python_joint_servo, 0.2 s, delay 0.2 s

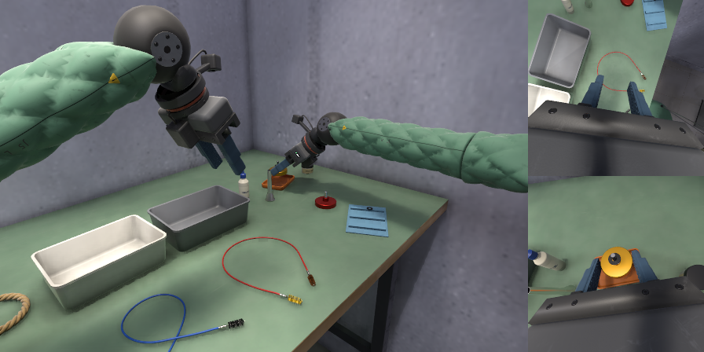R joints 61 13 -58 52 -100 45 -36, 1088 43 51, 43 64 -63, 83 -56 0, 55. L joints 43 50 -40 127 -116 86 14, 682 186 215, 35 -35 -87, -71 -71 0, 43. Torso joints 704. Camera 172 168 387, 93 -8 -36, -10 -99 -4
right.servo_j([1.068, 0.221, -1.018, 0.916, -1.747, 0.786, -0.620])
right.gripper.move(0.055)
left.servo_j([0.753, 0.869, -0.699, 2.224, -2.025, 1.494, 0.247])
left.gripper.move(0.043)
torso.move(0.704)

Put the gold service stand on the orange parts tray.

right.servo_j([1.057, 0.223, -1.020, 0.920, -1.748, 0.778, -0.623])
right.gripper.move(0.045)
